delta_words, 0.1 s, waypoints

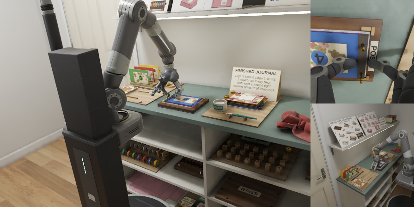R 37 578 1531, 1 100 0, -79 0 62, 25, tips 0 -26 158, 30 121 160, 0 23 160, -30 118 163. Base. Camera 1435, -4 37 93, 99 11 0

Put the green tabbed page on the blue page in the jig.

R up 5 tipaway 0 open 1t500499500i500503498m500500500r500505496 B500500499
